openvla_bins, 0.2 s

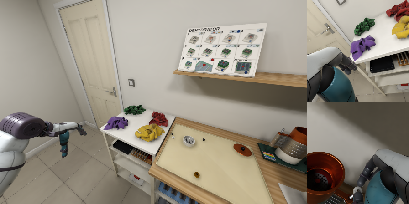R 992 204 558, 0 88 48, 49 -42 77, 5, tips 24 38 133, 27 73 136, 9 55 79. L -443 228 578, 0 88 47, -7 47 -88, 119, tips 21 14 152, 30 -130 154, 6 -130 154. Base. Camera 684, 0 -88 -47

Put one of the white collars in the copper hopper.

128 128 128 128 128 128 0 128 128 128 128 128 128 128 128 128 128 128 128 128 128 128 255 128 128 128 128 128 128 128 128 128 128 128 128
